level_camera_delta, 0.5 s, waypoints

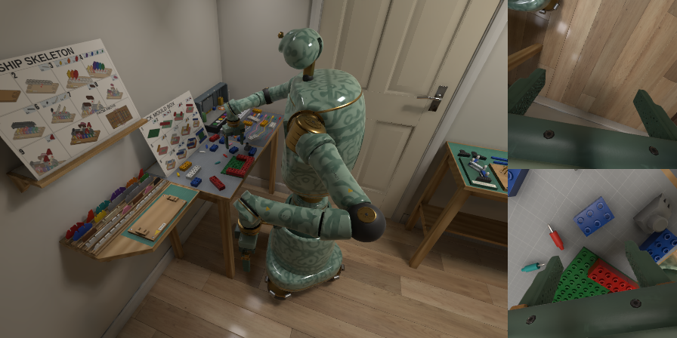R -105 722 1161, 0 100 0, 86 0 51, 78. L -10 709 480, 0 100 0, -18 0 -98, 110. Base. Camera 792, 0 61 79, 100 0 0

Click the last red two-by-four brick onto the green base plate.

R468500540500577501500 L500500500 B500500500
